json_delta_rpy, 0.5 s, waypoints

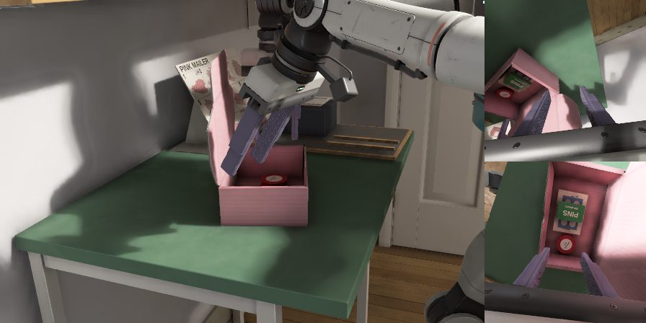R 517 -69 915, 3 0 -100, 100 2 3, 64. L 556 175 946, 45 -26 -86, 55 84 3, 61. Camera 481 904 1200, 10 -94 -33, -99 -9 -5

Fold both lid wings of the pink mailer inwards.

{"right": {"position": {"x": -6.2, "y": -20.9, "z": 16.0}, "rotation": {"roll": -4.1, "pitch": -5.0, "yaw": 19.6}}, "left": {"position": {"x": 14.2, "y": -9.3, "z": 1.2}, "rotation": {"roll": -3.4, "pitch": -1.1, "yaw": -3.9}}}
